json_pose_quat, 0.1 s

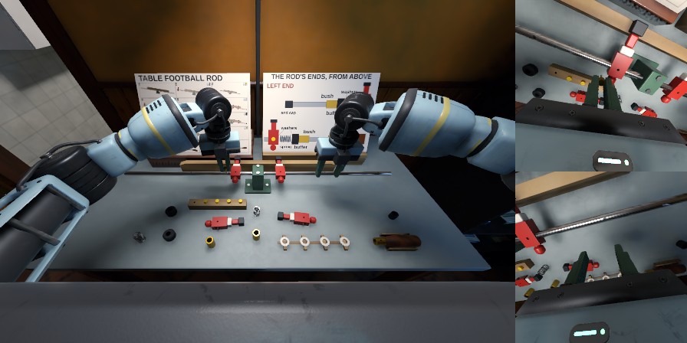R 488 -224 1031, 1 0 -100, 0 -100 0, 48. L 516 107 1029, -1 0 -100, 14 -99 0, 10. Base. Head 0 46. Camera 113 0 1429, 69 0 -72, 0 -100 0
{"right": {"position": [0.488, -0.224, 1.031], "rotation": [0.001, 1.000, -0.002, 0.003], "gripper": 0.048}, "left": {"position": [0.516, 0.107, 1.029], "rotation": [0.001, -0.997, -0.071, 0.003], "gripper": 0.010}, "base": [0.000, 0.000, 0.000], "head": [-0.001, 0.807]}

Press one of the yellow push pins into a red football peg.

{"right": {"position": [0.488, -0.223, 1.031], "rotation": [0.000, 1.000, -0.002, 0.004]}, "left": {"position": [0.533, 0.083, 1.029], "rotation": [-0.002, -0.996, -0.086, -0.001], "gripper": 0.000}}
